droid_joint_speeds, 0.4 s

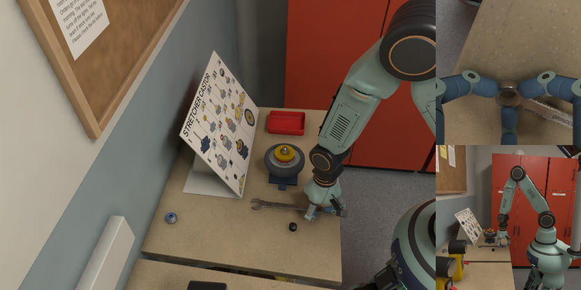R joints 38 26 139 15 12 -33, 243 -202 0, 0 -1 -100, 94 -34 0, 23, tips 0 -20 131, 17 11 131, -16 10 130. Torso joints 308. Base. Camera 522 332 886, -2 -70 -71, -98 14 -11

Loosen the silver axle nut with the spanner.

[0.01, -0.11, 0.01, -0.11, 0.10, 0.10, 0.94, 0.000, 0.004, -0.004, -0.002, 0.000, -0.004, 0.003, 0.000, -0.002, 0.000, 0.000, 0.000, 0.000]
